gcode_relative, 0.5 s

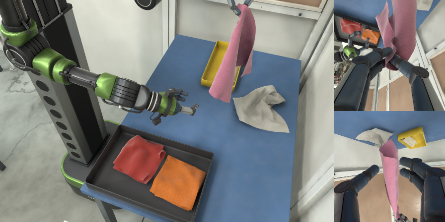R 524 -94 234, 41 76 -50, -88 47 -1, 37, tips 0 -27 145, 12 27 146, -12 26 146. L 602 107 478, 17 -41 -89, 95 30 5, 0, tips 0 5 146, 12 -3 147, -12 -3 147. Base. Camera 687 -691 892, -25 61 -75, 93 38 0

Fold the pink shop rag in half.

T1 G91 G1 X0.0 Y0.0 Z0.0 A0.0 B0.0 C0.0 S36.9
